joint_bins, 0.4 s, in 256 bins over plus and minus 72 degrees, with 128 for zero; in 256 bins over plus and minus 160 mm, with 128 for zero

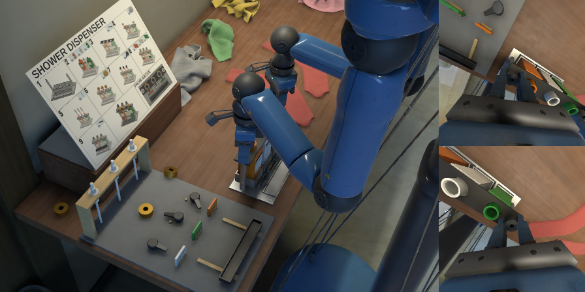R joints -11 -11 117 0 -106 143, 358 -161 945, 0 1 -100, 74 -67 0, 26. L joints -29 -6 112 0 -106 -129, 355 64 945, 0 0 -100, 37 -93 0, 26. Torso joints 816. Base. Camera -10 925 1910, 32 -63 -71, -89 -46 1

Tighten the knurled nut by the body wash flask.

128 128 128 128 128 128 110 128 128 128 128 128 128 110 128 128 128 128
